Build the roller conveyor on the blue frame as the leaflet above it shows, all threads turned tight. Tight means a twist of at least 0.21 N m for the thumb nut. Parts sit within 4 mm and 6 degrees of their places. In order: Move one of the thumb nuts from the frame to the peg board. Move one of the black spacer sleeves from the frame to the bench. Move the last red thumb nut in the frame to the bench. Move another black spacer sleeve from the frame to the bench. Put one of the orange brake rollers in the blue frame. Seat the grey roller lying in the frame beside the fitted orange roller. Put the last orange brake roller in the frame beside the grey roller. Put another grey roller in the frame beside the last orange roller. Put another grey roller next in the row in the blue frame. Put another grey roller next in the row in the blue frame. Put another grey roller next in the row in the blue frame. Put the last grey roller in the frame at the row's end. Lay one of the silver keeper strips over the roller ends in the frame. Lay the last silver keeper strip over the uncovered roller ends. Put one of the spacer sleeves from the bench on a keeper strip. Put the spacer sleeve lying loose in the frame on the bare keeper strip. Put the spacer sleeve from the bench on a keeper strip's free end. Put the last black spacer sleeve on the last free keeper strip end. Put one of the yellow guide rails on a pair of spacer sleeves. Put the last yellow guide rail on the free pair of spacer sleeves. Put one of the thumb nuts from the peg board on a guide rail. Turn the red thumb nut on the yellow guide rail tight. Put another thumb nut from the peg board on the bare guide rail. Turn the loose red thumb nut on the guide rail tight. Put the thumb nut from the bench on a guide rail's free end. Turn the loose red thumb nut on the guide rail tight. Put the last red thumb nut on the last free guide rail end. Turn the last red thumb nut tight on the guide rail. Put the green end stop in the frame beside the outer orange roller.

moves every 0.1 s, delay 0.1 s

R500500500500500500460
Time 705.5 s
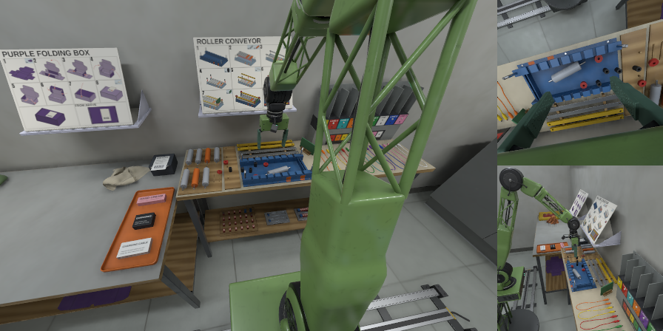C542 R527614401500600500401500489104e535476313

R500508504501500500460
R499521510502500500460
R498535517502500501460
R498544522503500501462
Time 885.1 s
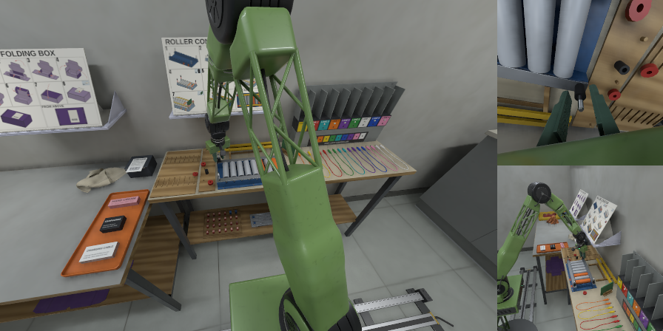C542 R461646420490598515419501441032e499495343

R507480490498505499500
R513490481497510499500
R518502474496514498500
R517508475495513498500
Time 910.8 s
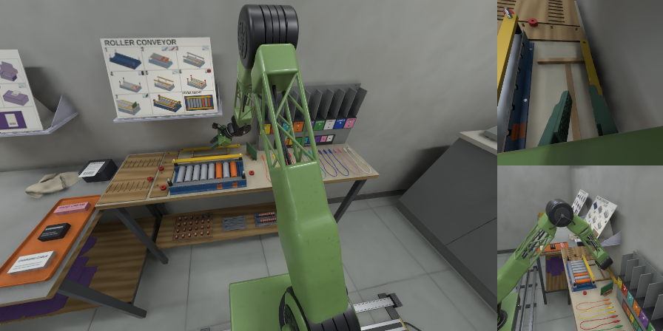C542 R445646453424563518489461591030e510514373

R497511521508500501500
R499507513505501501500
R499503506
R500501503
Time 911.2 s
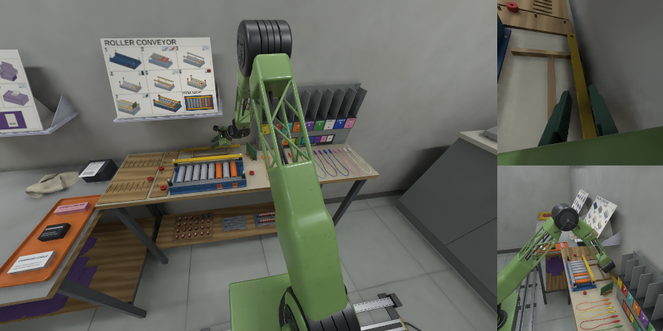C542 R444649459424560523490454588030e510518378

hold
hold
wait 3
R495507501
R489514503501500500500
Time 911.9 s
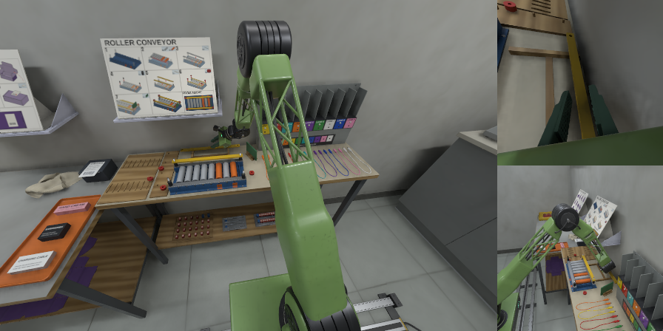C542 R444649459424560523490454588030e509519379

R487517504
R488514503
R491510502
R494507501
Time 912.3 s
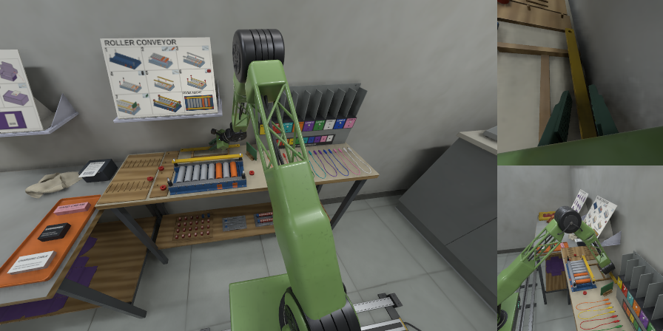C542 R439656461424560524490453588030e505524382

R498503501
hold
hold
hold
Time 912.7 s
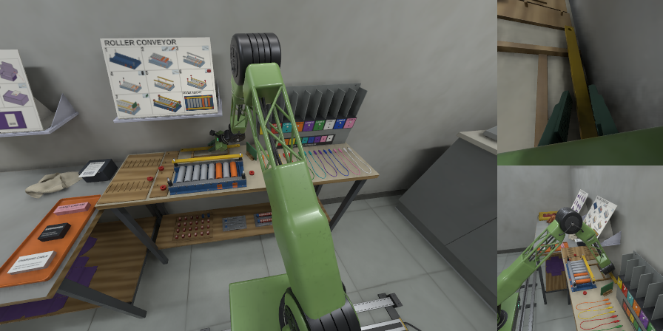C542 R438657461424560524490453588030e505525383

R500500500500500500482
hold
hold
hold
hold
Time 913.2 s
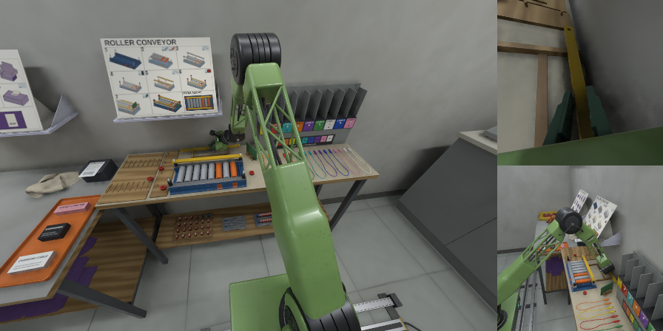C542 R438657461424560524490453588022e505525382

hold
R501495496
R502485489
R503476477
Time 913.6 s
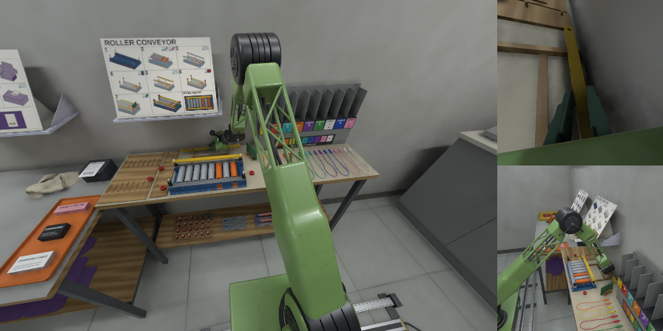C542 R438656460424560524490453588022e505522380

R505474463
R507474453
R508474449
R507475449
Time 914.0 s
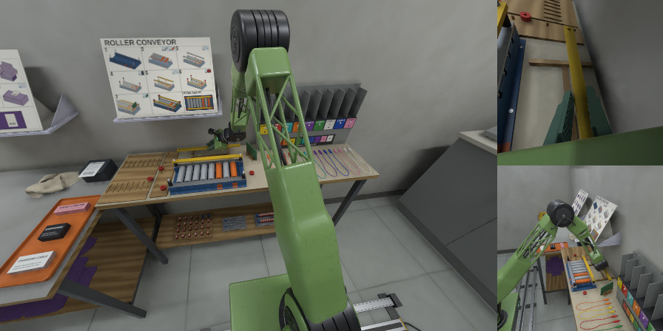C542 R440645444424560524491453588022e507508366

R507475449
R507476449
R508478449
R508483448
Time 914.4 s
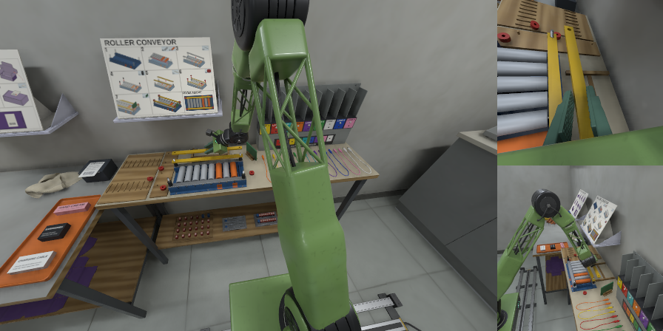C542 R443634422424560524491452587022e510495349

R508489446
R507497446
R507504449
R507508455
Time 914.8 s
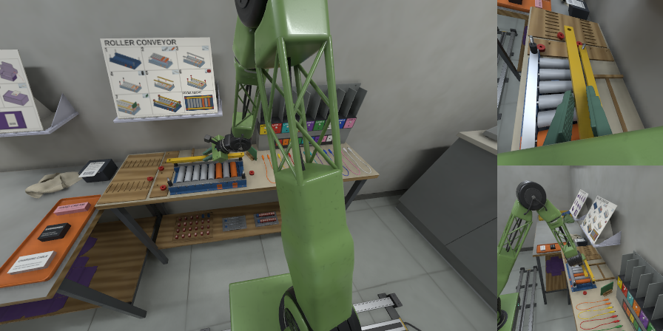C542 R445631399424560524491452587022e511488336

R505508463
R504506473
R503504482
R502502490
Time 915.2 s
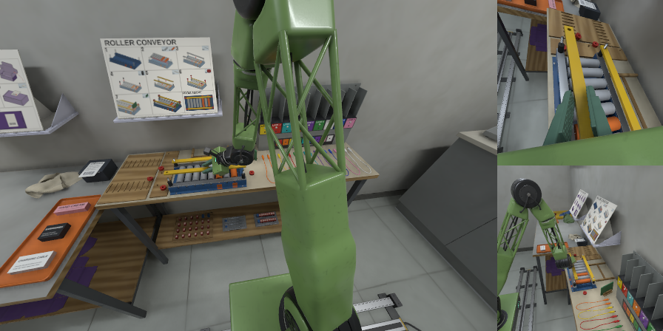C542 R447634384424560524490453588022e510487333

R500501496
hold
hold
hold
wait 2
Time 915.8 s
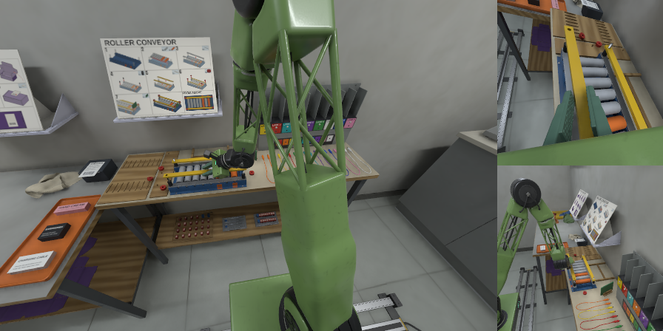C542 R447634382424560524490453588022e510487333

hold
R500501501
R499503501
R499506501
R500508500
R501508500
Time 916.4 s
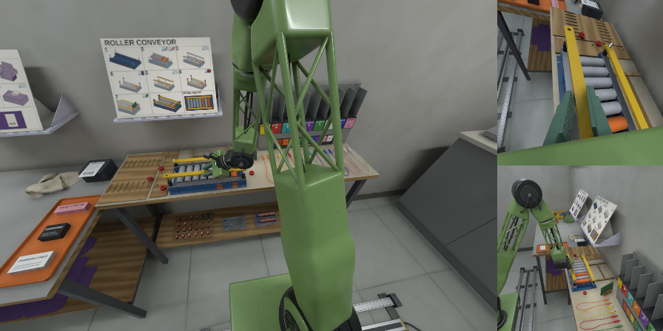C542 R447637383424560524490453588022e508488336

R500506500
R500504500
hold
hold
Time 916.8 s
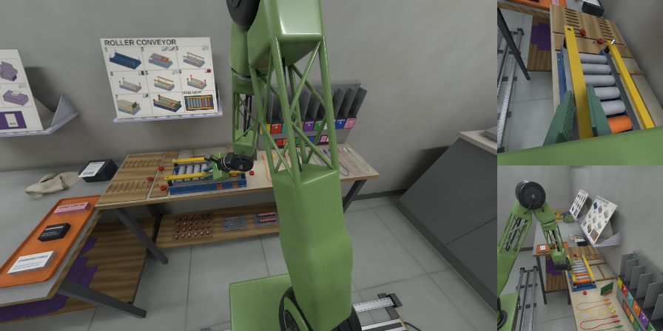C542 R447639383424560524490453588022e508490338

hold
R500503500
R500506500
R500508501
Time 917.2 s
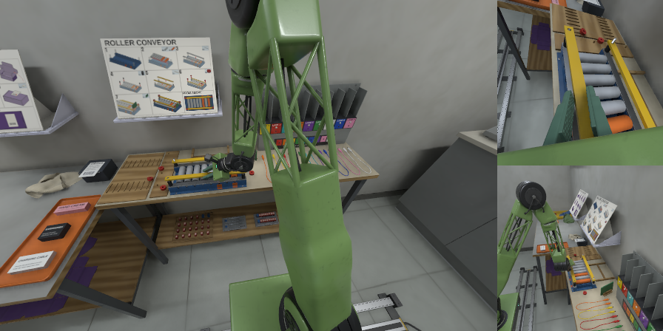C542 R447640383424560524490453588022e507491340

R500507500
hold
R500503499
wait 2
R500501499
R500500499
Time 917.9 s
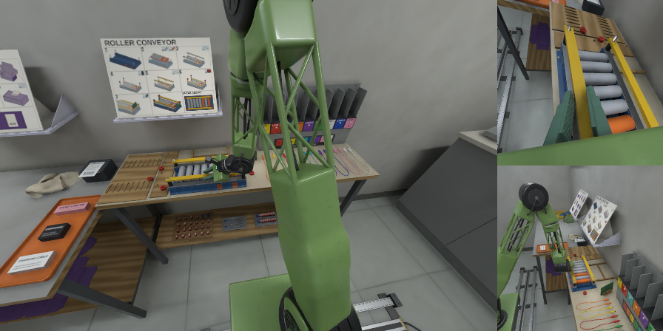C542 R447641383423559524490452587022e506492341

hold
R499500499
R499500500
R500500501
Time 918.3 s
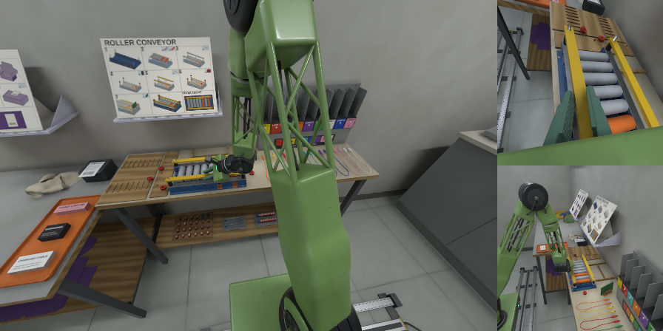C542 R447641383424560524490453588022e506491341

R502500501
hold
hold
R502500499
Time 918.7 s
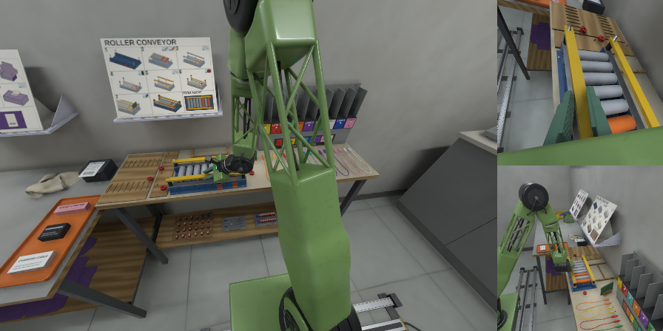C542 R447641383423560524490453588022e506492341

R501500498
hold
R500499499
R499499500
hold
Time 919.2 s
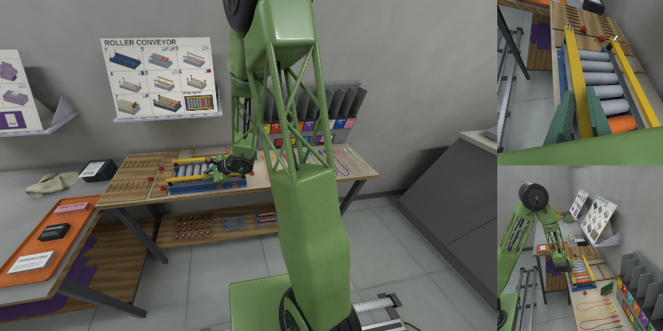C542 R447642383424560524490453588022e506492341

R500500501
R501500501
R501500501
hold
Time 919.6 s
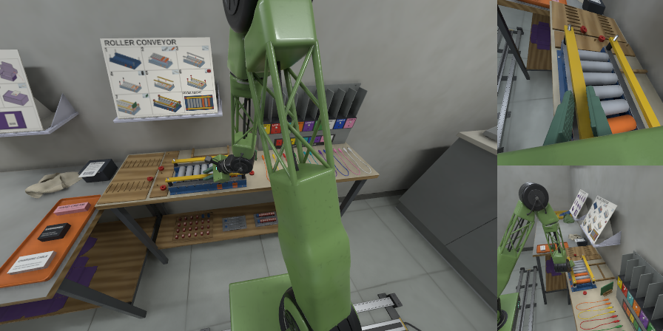C542 R447642383424560524490453588022e506492341

R500500499
R500501499
hold
hold
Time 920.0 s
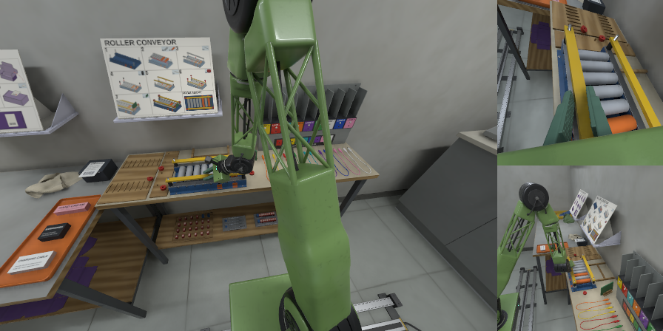C542 R447642383424560524490453588022e506492341

hold
R500502500
R500503500
R500502500
hold
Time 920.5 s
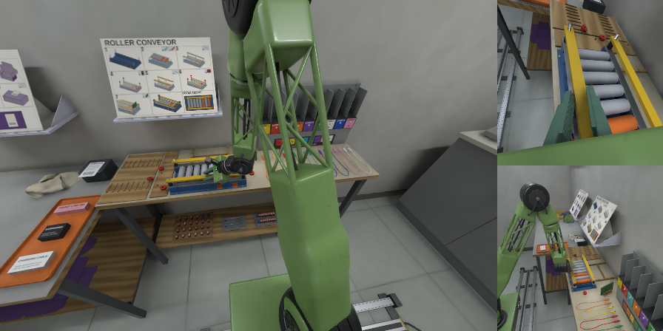C542 R447643383424560524490453588022e506493343

hold
R500500500500500500516
hold
hold
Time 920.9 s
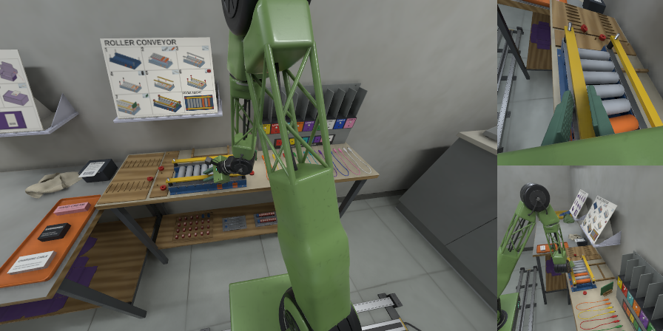C542 R447643383424560524490453588037e506493343

hold
R500499500
R501490500501499499500
R501481501502497498500
